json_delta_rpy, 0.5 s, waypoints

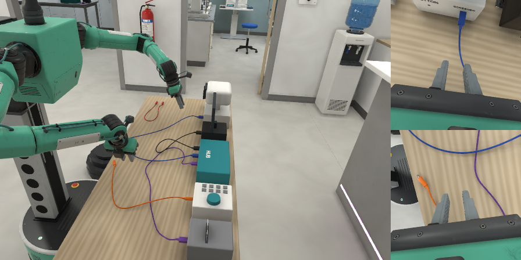R 466 -260 907, 3 41 -91, 100 -8 0, 24. L 625 206 927, 35 0 -94, -1 -100 0, 28. Base. Camera 775 -1107 1573, -5 85 -52, 100 8 4

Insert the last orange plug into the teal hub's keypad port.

{"right": {"position": {"x": -76.6, "y": 45.7, "z": -34.3}, "rotation": {"roll": -0.4, "pitch": 0.1, "yaw": 29.0}}, "left": {"position": {"x": -0.2, "y": 0.0, "z": 0.3}}}
